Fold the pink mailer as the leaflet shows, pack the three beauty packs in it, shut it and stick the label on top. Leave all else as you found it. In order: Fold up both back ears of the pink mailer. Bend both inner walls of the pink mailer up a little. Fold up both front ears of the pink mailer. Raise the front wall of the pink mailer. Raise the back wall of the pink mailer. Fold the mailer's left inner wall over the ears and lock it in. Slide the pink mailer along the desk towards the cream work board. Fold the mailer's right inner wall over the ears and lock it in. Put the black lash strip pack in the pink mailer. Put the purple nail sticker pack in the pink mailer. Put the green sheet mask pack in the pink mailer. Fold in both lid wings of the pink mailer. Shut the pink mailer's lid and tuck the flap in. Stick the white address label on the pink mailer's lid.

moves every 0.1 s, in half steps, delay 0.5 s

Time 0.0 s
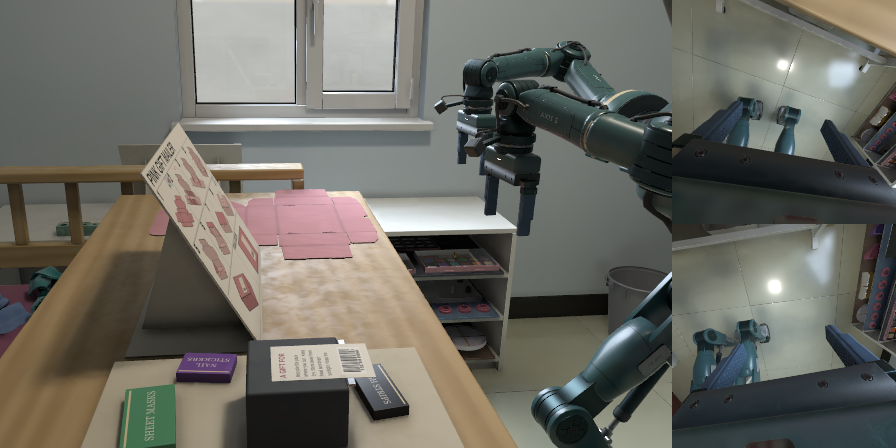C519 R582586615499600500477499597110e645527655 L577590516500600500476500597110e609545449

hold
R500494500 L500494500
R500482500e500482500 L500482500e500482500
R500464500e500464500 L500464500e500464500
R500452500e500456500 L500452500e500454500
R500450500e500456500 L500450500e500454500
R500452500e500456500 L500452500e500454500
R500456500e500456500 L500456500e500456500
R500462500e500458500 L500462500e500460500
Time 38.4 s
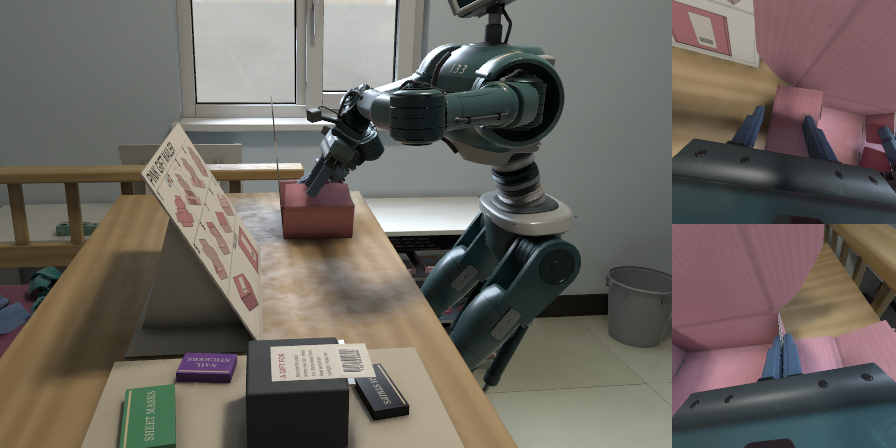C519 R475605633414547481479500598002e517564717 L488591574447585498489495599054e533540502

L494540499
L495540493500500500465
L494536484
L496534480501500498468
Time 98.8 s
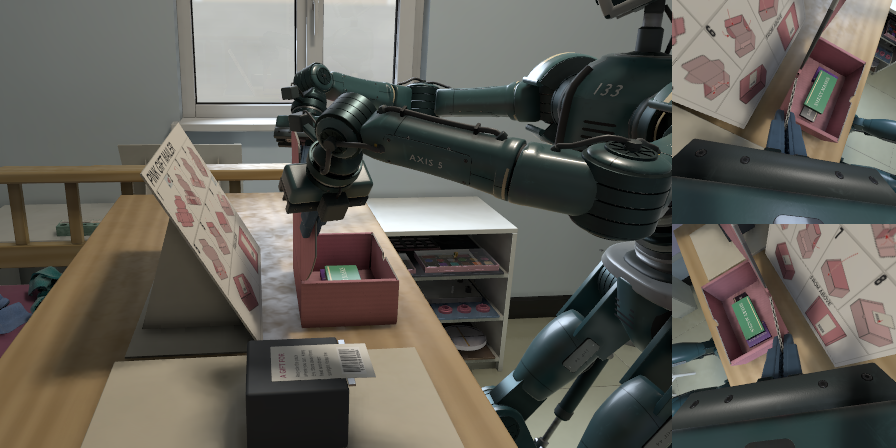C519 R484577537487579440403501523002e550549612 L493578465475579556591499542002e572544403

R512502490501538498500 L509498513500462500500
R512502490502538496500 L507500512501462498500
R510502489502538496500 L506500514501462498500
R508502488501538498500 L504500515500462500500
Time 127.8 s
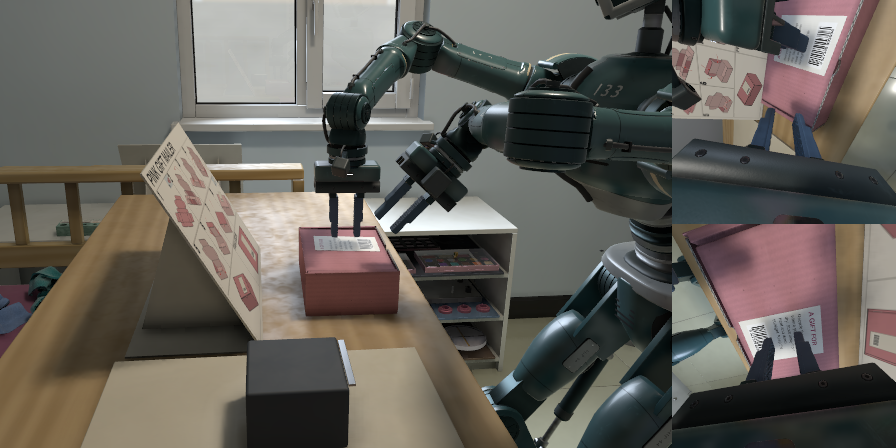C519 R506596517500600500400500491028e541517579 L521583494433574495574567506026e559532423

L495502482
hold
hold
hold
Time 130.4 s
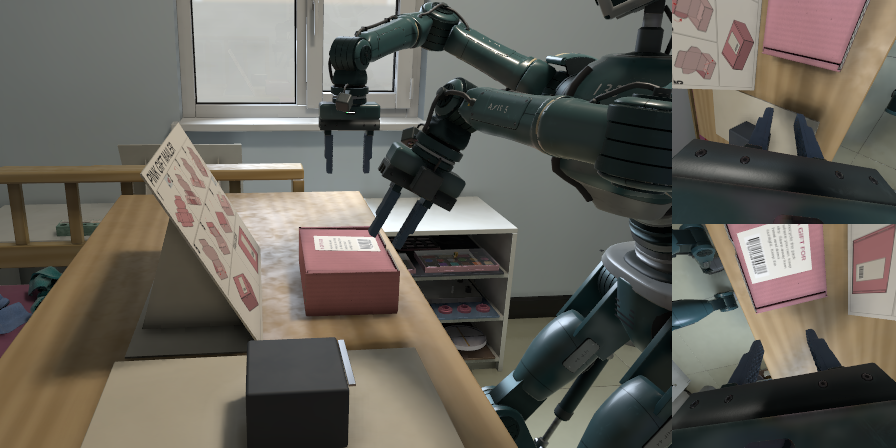C519 R507573549499600500400499491060e554507605 L519581466454589496588546508030e576531400

hold
hold
hold
hold
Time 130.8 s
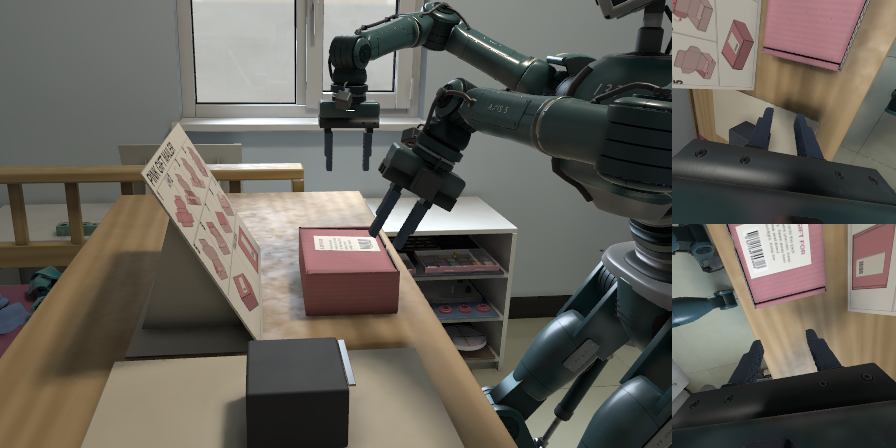C519 R507573550500600500400500491060e555507607 L519581466454589496588546508030e576531400

hold
hold
hold
hold
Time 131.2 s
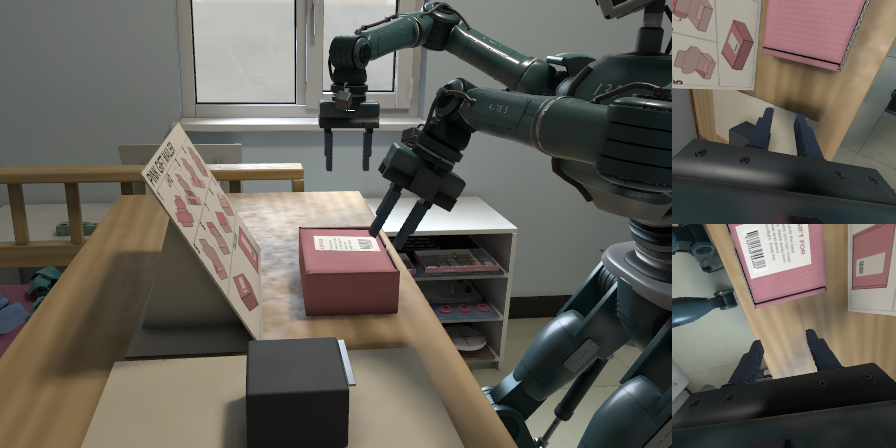C519 R507573550500600500400500491060e554507607 L519581466454589496588546508030e576531400

hold
hold
hold
hold
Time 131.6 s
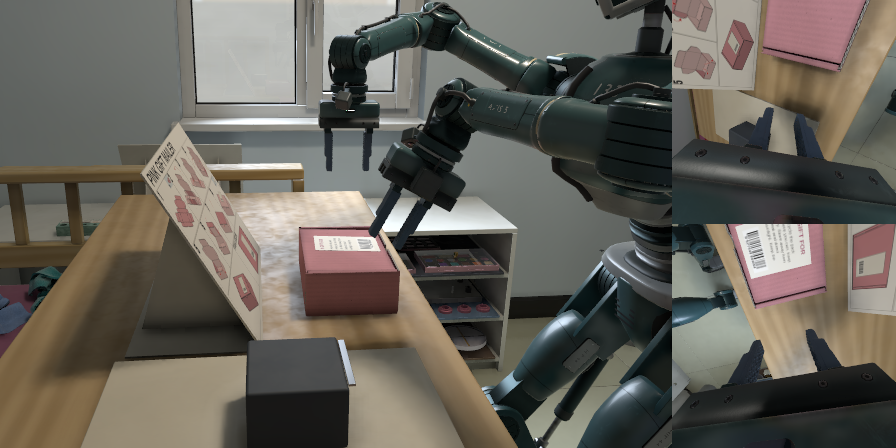C519 R507573550500600500400500491060e554507607 L519581466454589496588546508030e576531400

done
